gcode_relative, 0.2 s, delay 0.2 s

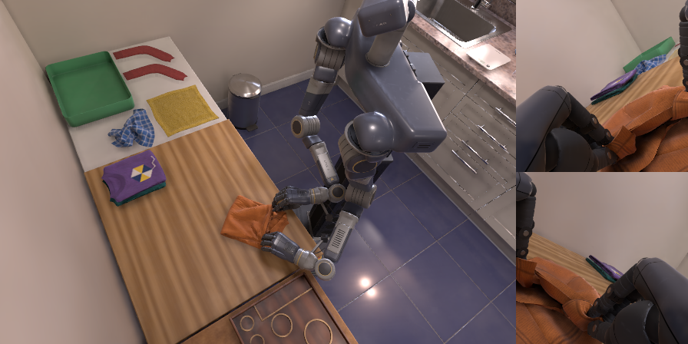R 247 176 848, 66 7 -75, 75 -7 65, 0, tips 15 39 125, 22 52 126, 4 51 125, -12 47 122, -27 49 110. L 293 297 850, 50 -43 -75, -66 37 -65, 0, tips 14 -38 126, 22 -51 126, 4 -49 125, -12 -47 122, -28 -49 109. Base. Camera 466 710 1945, -12 -54 -84, -99 7 10

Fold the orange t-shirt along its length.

T1 G91 G1 X-0.5 Y0.1 Z-0.5 A0.0 B-0.5 C-0.2 S0.0
T2 G91 G1 X-0.7 Y0.7 Z-1.0 A0.2 B-0.3 C-0.1 S0.2
